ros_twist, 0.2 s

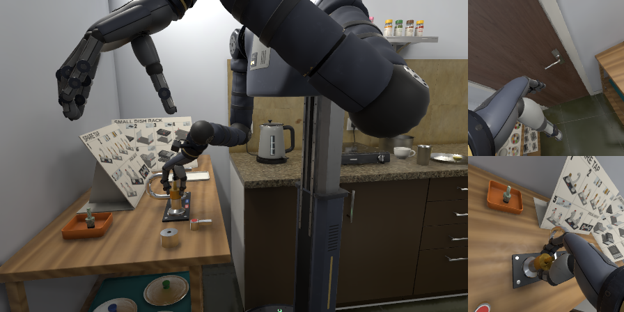R 370 -115 84, 1 1 -100, 66 -75 0, 29, tips 14 23 124, 24 67 125, 6 68 125, -10 42 56, -22 42 51. L 494 360 376, 0 0 -100, -100 0 0, 96, tips 15 12 123, 21 -106 124, 4 -106 125, -13 -107 122, -28 -104 102. Base. Camera 491 762 392, -34 -91 -22, -94 35 -1

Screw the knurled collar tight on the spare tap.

right_twist: {linear: {x: -0.005, y: -0.002, z: -0.001}, angular: {x: -0.01, y: 0.02, z: -1.76}}
right_gripper: {position: 0.014}
right_thumb: {thumb_x: -0.005, thumb_y: -0.032, thumb_z: 0.014}
right_index: {index_x: 0.003, index_y: 0.017, index_z: 0.005}
right_middle: {middle_x: 0.002, middle_y: 0.019, middle_z: 0.010}
right_ring: {ring_x: 0.000, ring_y: 0.000, ring_z: 0.000}
right_little: {little_x: 0.000, little_y: 0.000, little_z: 0.000}
left_twist: {linear: {x: 0.000, y: 0.000, z: 0.000}, angular: {x: 0.00, y: 0.00, z: 0.00}}
left_gripper: {position: 0.096}
left_thumb: {thumb_x: 0.000, thumb_y: 0.000, thumb_z: 0.000}
left_index: {index_x: 0.000, index_y: 0.000, index_z: 0.000}
left_middle: {middle_x: 0.000, middle_y: 0.000, middle_z: 0.000}
left_ring: {ring_x: 0.000, ring_y: 0.000, ring_z: 0.000}
left_little: {little_x: 0.000, little_y: 0.000, little_z: 0.000}
cmd_vel: {linear: {x: 0.000, y: 0.000}, angular: {z: 0.00}}
